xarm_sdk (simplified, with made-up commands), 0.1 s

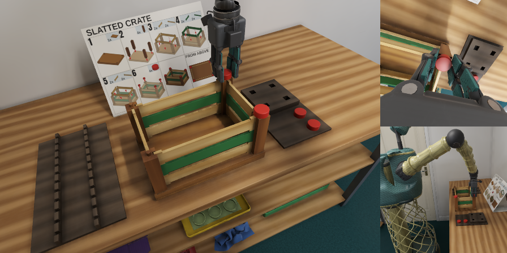R 680 -223 979, 1 0 -100, -22 -97 0, 32. Base. Camera 231 170 1361, 61 -35 -71, -57 -82 -9
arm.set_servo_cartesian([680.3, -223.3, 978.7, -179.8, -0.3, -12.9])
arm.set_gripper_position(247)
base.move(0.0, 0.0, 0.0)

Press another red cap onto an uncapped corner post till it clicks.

arm.set_servo_cartesian([681.0, -224.3, 975.9, -179.8, -0.2, -12.9])
arm.set_gripper_position(0)
